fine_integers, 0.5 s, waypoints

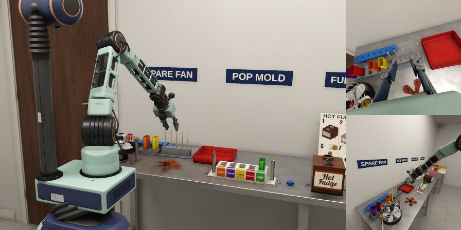R 681 -21 183, 69 2 -73, 3 -100 0, 42. Base. Camera -984 -654 615, 92 34 -20, 35 -94 0
68147,-2143,18253,-29128,-394,-11554,4233,0,0,0

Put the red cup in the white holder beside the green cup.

71409,16757,16677,-29008,-551,-11525,4233,17,8,-1
